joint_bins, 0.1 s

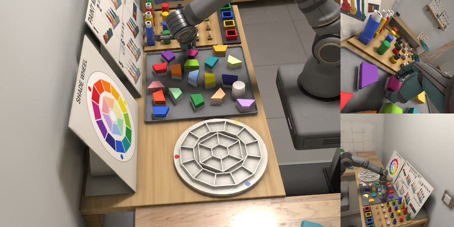R joints 24 27 24 99 -48 75 127, 457 -140 26, 0 0 -100, -30 -95 0, 37, tips 13 14 104, 18 64 105, 3 64 105. Torso joints 539. Base. Camera 468 880 865, 5 -67 -74, -100 2 -8

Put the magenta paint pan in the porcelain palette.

128 128 128 128 128 128 128 95 128 130 128 128 126 128 128 126 128 128 128 128 128
